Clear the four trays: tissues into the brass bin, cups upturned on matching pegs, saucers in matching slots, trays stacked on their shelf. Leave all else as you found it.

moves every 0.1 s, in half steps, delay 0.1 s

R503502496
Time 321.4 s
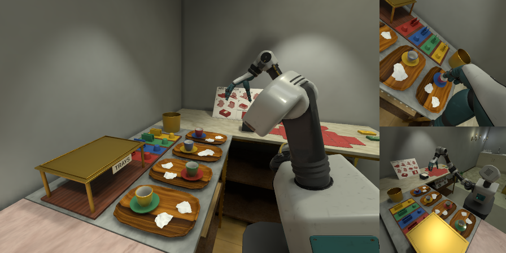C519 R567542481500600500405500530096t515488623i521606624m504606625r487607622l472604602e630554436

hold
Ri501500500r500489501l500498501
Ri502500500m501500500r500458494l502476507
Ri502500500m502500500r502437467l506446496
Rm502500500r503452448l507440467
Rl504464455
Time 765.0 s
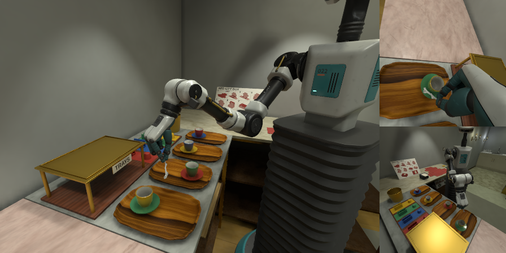C519 R482574377515599503421514440000t514540624i517552626m506545564r490543558l479542552e563555416

hold
hold
hold
R489484524
hold
R489484524502504504500
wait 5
R487484524
hold
hold
hold
R487484522501504506500
hold
hold
R489486522
hold
hold
hold
R489486522500504504500
R487484524
hold
hold
R487484524502506504500
hold
hold
R487484526
hold
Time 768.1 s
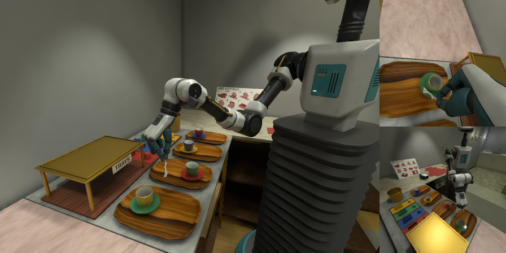C519 R482573378516599503420515441000t514540624i517552626m506545564r490543558l479542552e563555417

hold
hold
hold
hold
hold
hold
hold
hold
hold
R487484524
hold
hold
R487484524
hold
hold
R487484526
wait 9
R487484526
hold
R487484524501504506500
hold
hold
hold
hold
hold
hold
R487486524
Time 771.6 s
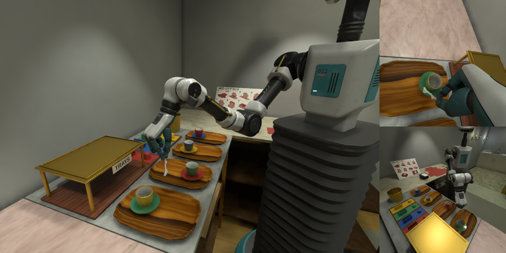C519 R482572379516599503420515442000t514540624i517551626m506545564r490543558l479542552e562555417

hold
hold
R487486524500504504500
hold
hold
R489486524
R489486524502504504500
hold
R489486524
hold
R489486524
hold
R489486524
hold
R489486524
hold
R489486524
hold
R489486524
hold
hold
hold
R489486524500504504500
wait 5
R489486524
hold
hold
hold
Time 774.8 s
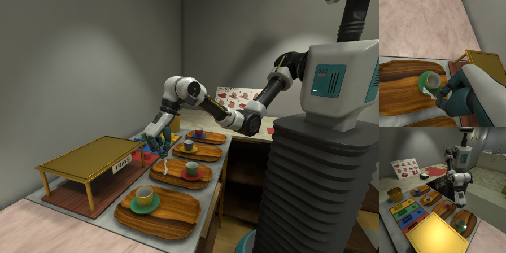C519 R482572379517599503419515443000t514541624i517551626m506545564r490543558l479542552e562555418

hold
hold
hold
hold
hold
hold
hold
hold
R489488524503504506500
hold
hold
hold
R489488522
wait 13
R492488519
R493488521
hold
hold
hold
R492490519500504502500
hold
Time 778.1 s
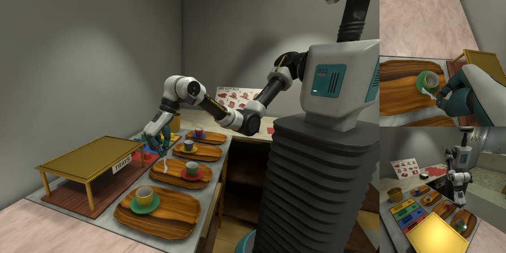C519 R481571381516599503418515444000t513540624i517551626m506545564r490543558l479542552e562555418

R494490519
R494490519
hold
hold
hold
hold
R494492519
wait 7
R496494517
hold
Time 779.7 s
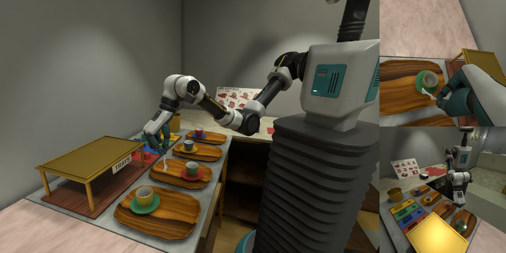C519 R481571381516599503418515445000t513540624i517551626m506545564r490543558l479542552e561555419

R496494517502502502500
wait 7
R498494512500502502500
hold
hold
hold
R498496512
hold
hold
hold
hold
R500496512
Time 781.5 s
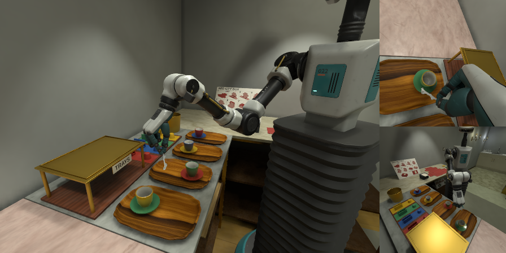C519 R480570383516599503417515446000t513540624i517551626m506545564r490543558l479542552e561554419

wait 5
R500498512502502500500
hold
hold
hold
R499494520502506500500
R496490531502510500500
R496490533
hold
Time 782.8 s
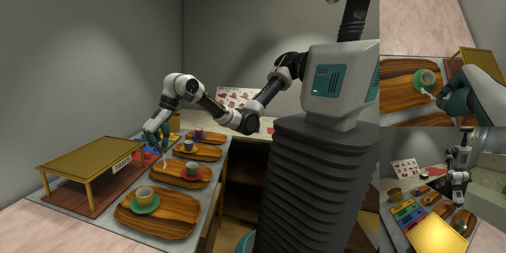C519 R480570383516599503417516447000t514540624i517551626m506545564r490543558l479542552e560554419

R494490531
hold
hold
hold
R492490531502506502500
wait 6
R492490529
hold
hold
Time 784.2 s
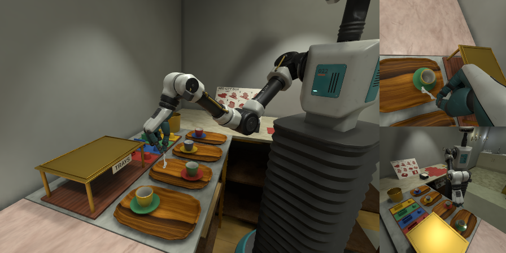C519 R480569384518598503416517449000t514540624i517551626m506545564r490543558l479542552e560554420

hold
R491492527502504504500
R491492527
hold
hold
R491492525
R491492525
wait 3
R493494523502504502500
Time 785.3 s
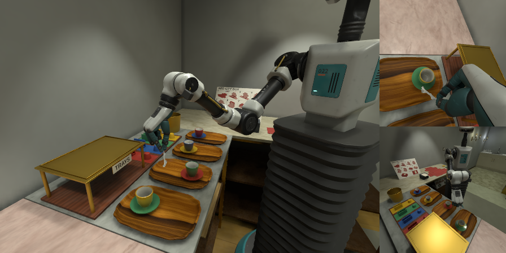C519 R480569385518598503415517449000t514540624i517551626m506545564r490543558l479542552e560554420

R493494523
R493494523
hold
hold
R493494521
hold
hold
hold
R495494521
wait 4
R494496519
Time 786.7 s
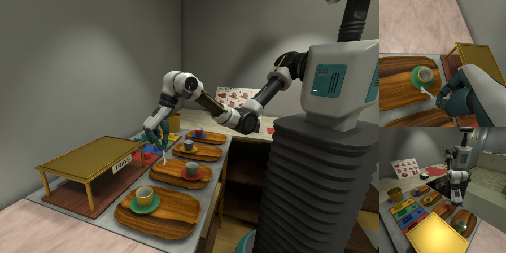C519 R479568386518598503415517450000t514540624i517551625m506545564r490543558l479542552e559554421

hold
hold
R496496519500504502500
hold
R496496519
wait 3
R495496525502504502500
R494494531502506500500
R494494533
R494494533
R494494533504506501500
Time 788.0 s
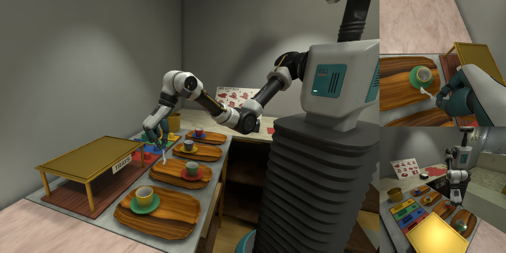C519 R479568387518598502414517452000t513540624i517551626m506545564r490543558l479542552e559554422

hold
R492494533504506501500
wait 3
R492494531
hold
R492494529
hold
R492494529
hold
hold
R492494529502504502500
hold
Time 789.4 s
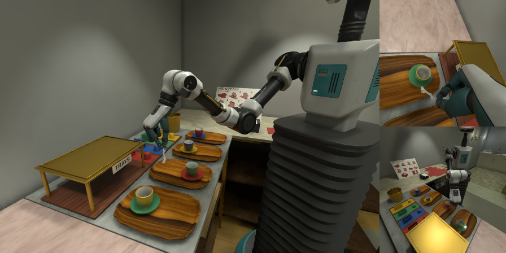C519 R479568388519598502414518453000t514540624i517551625m506545564r490543558l479542552e558554422

hold
hold
R491494527502504504500
hold
hold
R491496527
R491496527502504504500
hold
hold
R491496527
R491496527502504502500
hold
hold
hold
R493496527502504502500
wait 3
R493496527
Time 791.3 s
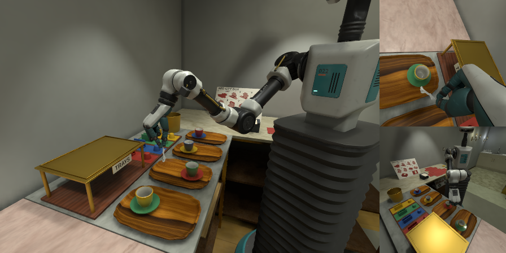C519 R479567390519598502413518454000t514540624i517551625m506545564r490543558l479542552e558554423

R493496527502504502500
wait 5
R493498525
hold
R493498525
R493498525502504502500
hold
hold
R494496529504506501500
R492496533
R492496535
R492496535504506500500
hold
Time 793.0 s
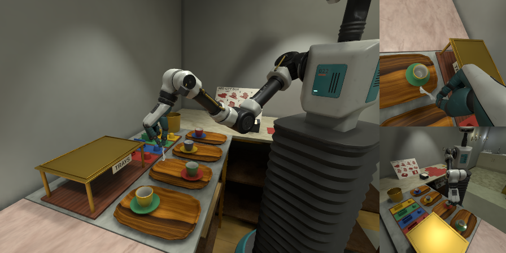C519 R478567391519598502412518456000t514540624i517551625m506545564r490543558l479542552e558554424

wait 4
R492496533
hold
hold
hold
R490496532502506504500
hold
R490496532
hold
R490496532
hold
R492496531
R492496531
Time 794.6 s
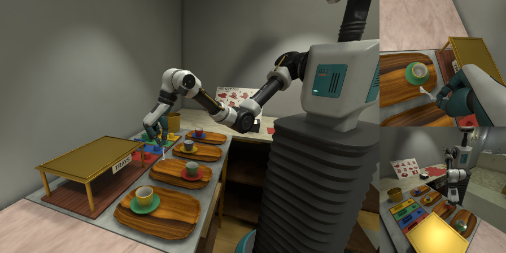C519 R478567392520598502412519457000t514540624i517551625m506545564r490543558l479542552e557554424

R492496531
R492496531
R492496531504504501500
hold
R492496531
hold
hold
R492496531
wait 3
R492496531
R492496531502504502500
hold
hold
R492496531
R492496531502506502500
hold
hold
